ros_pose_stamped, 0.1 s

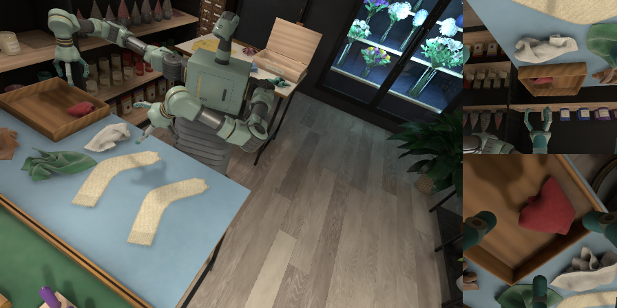R 185 -636 189, 0 0 -100, 2 100 0, 95, tips 0 -56 146, 48 28 147, -48 28 147. L 407 -184 230, -28 -57 -77, 95 -4 -31, 142, tips 0 81 147, 71 -41 146, -71 -41 147. Base. Camera 1153 143 857, -75 1 -66, -18 96 21
right_pose: {position: {x: 0.1851, y: -0.6358, z: 0.1892}, orientation: {x: -0.008, y: -1.000, z: -0.001, w: 0.000}}
right_gripper: {position: 0.0953}
right_thumb: {thumb_x: 0.0000, thumb_y: -0.0560, thumb_z: 0.1464}
right_index: {index_x: 0.0480, index_y: 0.0276, index_z: 0.1466}
right_middle: {middle_x: -0.0482, middle_y: 0.0277, middle_z: 0.1466}
left_pose: {position: {x: 0.4066, y: -0.1836, z: 0.2302}, orientation: {x: 0.645, y: 0.686, z: -0.322, w: 0.099}}
left_gripper: {position: 0.1421}
left_thumb: {thumb_x: 0.0000, thumb_y: 0.0814, thumb_z: 0.1469}
left_index: {index_x: 0.0709, index_y: -0.0409, index_z: 0.1461}
left_middle: {middle_x: -0.0708, middle_y: -0.0409, middle_z: 0.1467}
base: {forward: 0.0000, left: 0.0000, turn_left: 0.000}

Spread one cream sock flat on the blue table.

right_pose: {position: {x: 0.2193, y: -0.6118, z: 0.1845}, orientation: {x: 0.065, y: -0.998, z: -0.001, w: 0.001}}
right_gripper: {position: 0.0713}
right_thumb: {thumb_x: 0.0000, thumb_y: -0.0428, thumb_z: 0.1464}
right_index: {index_x: 0.0371, index_y: 0.0216, index_z: 0.1466}
right_middle: {middle_x: -0.0378, middle_y: 0.0215, middle_z: 0.1466}
left_pose: {position: {x: 0.4023, y: -0.1832, z: 0.2167}, orientation: {x: 0.653, y: 0.696, z: -0.285, w: 0.086}}
left_gripper: {position: 0.1236}
left_thumb: {thumb_x: 0.0000, thumb_y: 0.0693, thumb_z: 0.1470}
left_index: {index_x: 0.0592, index_y: -0.0340, index_z: 0.1468}
left_middle: {middle_x: -0.0602, middle_y: -0.0345, middle_z: 0.1468}
base: {forward: 0.0000, left: -0.0001, turn_left: 0.000}
